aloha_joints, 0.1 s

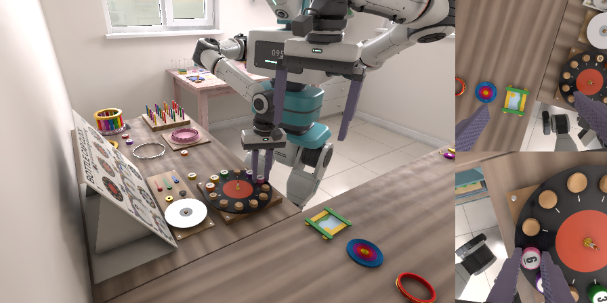R joints 95 -12 -110 74 -78 71 36, 402 123 41, 0 0 -100, 73 -68 0, 29. L joints 127 40 -114 73 -64 100 -146, 520 300 316, 0 0 -100, 9 -100 0, 128. Torso joints 309. Base. Camera 1020 494 537, -67 -56 -49, -64 77 1
[2.214, 0.699, -1.985, 1.266, -1.121, 1.740, -2.550, 1.00, 1.661, -0.211, -1.926, 1.286, -1.370, 1.238, 0.625, 0.22, 0.309, 0.000, 0.000, 0.000]

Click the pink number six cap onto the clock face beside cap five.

[2.214, 0.699, -1.985, 1.266, -1.121, 1.741, -2.549, 1.00, 1.660, -0.212, -1.927, 1.284, -1.369, 1.239, 0.623, 0.34, 0.309, 0.000, 0.000, 0.000]
